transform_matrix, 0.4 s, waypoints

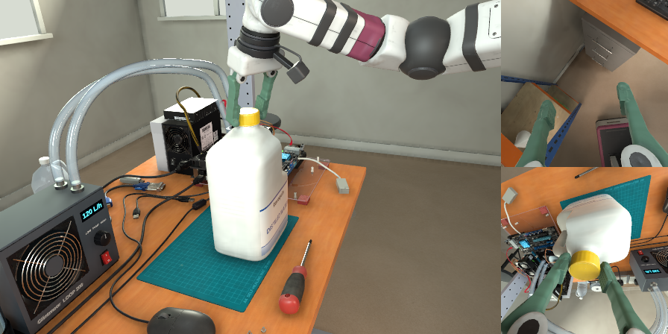R 424 -635 271, 8 -30 -95, 96 27 0, 46. L 581 211 239, 44 0 -90, 10 -99 5, 100. Camera 652 -16 470, -31 -85 -42, -93 37 -5
right matrix: -0.259 0.962 0.085 0.424 0.913 0.273 -0.302 -0.635 -0.314 -0.001 -0.949 0.271; gripper: 0.046
left matrix: 0.895 0.098 0.435 0.581 0.108 -0.994 0.001 0.211 0.433 0.047 -0.900 0.239; gripper: 0.100

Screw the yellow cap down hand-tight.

right matrix: 0.200 0.977 -0.067 0.425 0.928 -0.211 -0.307 -0.634 -0.314 -0.001 -0.949 0.270; gripper: 0.034
left matrix: 0.895 0.097 0.435 0.581 0.108 -0.994 0.000 0.210 0.433 0.047 -0.900 0.239
